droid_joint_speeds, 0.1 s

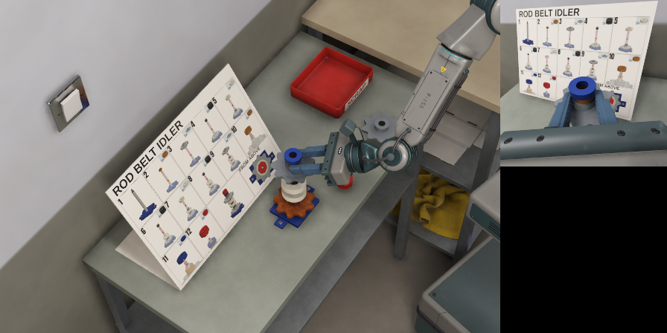R joints -29 33 43 119 -135 54 -44, 421 511 181, 75 55 -36, 59 -81 0, 33. Torso joints 453. Camera -399 1219 1621, 49 -35 -80, -64 -76 -6

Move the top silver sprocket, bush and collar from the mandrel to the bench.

[0.01, -0.28, 0.03, -0.15, 0.36, -0.29, -0.29, 0.81, 0.000]
